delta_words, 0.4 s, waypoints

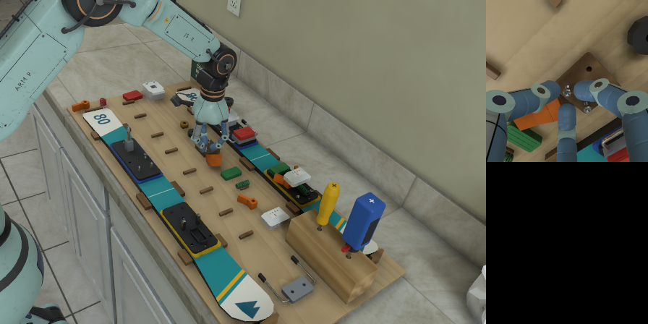R -2 703 947, 0 100 0, 63 0 77, 16, tips 0 -16 147, 14 8 147, -14 8 147. Base. Camera 750, 8 62 78, 99 -13 0

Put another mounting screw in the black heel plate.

R down 8i500500500m500500500 B500500500
